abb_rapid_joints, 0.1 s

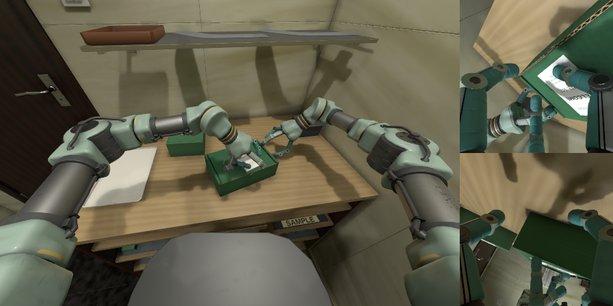R joints 85 33 -91 50 -74 84 -17, 649 -181 61, 5 66 -75, -100 1 -6, 92, tips 0 -54 146, 47 27 147, -47 27 147. L joints 86 21 -86 99 -106 64 154, 497 -95 110, 7 -62 -78, -5 78 -62, 52, tips 0 33 146, 30 -17 147, -30 -18 147. Torso joints 257. Base. Head 0 43. Camera 107 -1 518, 73 0 -68, 0 -100 0
T_ROB_R: MoveAbsJ [84.6,32.7,-91.4,49.8,-74.4,84.4,-17.3], vmax, fine, tool0;
T_ROB_R: g_MoveTo 91.9;
T_ROB_R: Set_thumb [0.0,-54.0,146.4];
T_ROB_R: Set_index [46.9,26.9,146.5];
T_ROB_R: Set_middle [-46.6,27.0,146.7];
T_ROB_L: MoveAbsJ [86.3,20.7,-85.9,99.0,-106.2,64.4,153.8], vmax, fine, tool0;
T_ROB_L: g_MoveTo 52.1;
T_ROB_L: Set_thumb [0.0,32.9,145.7];
T_ROB_L: Set_index [30.0,-17.1,146.9];
T_ROB_L: Set_middle [-30.0,-17.5,147.0];
Set_torso [257.3];
Set_base [0.0,0.0,0.0];
Set_head [0.1,43.0];

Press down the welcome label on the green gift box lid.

T_ROB_R: MoveAbsJ [86.0,33.2,-91.9,51.5,-75.5,84.3,-15.6], vmax, fine, tool0;
T_ROB_R: g_MoveTo 96.4;
T_ROB_R: Set_thumb [0.0,-60.0,146.4];
T_ROB_R: Set_index [51.4,29.8,146.4];
T_ROB_R: Set_middle [-39.9,30.1,147.7];
T_ROB_L: MoveAbsJ [87.8,21.2,-85.2,99.6,-105.0,66.2,153.8], vmax, fine, tool0;
T_ROB_L: g_MoveTo 107.3;
T_ROB_L: Set_thumb [0.0,83.7,140.8];
T_ROB_L: Set_index [48.8,-28.3,146.9];
T_ROB_L: Set_middle [-48.8,-28.7,147.0];
Set_base [-0.1,0.0,0.0];
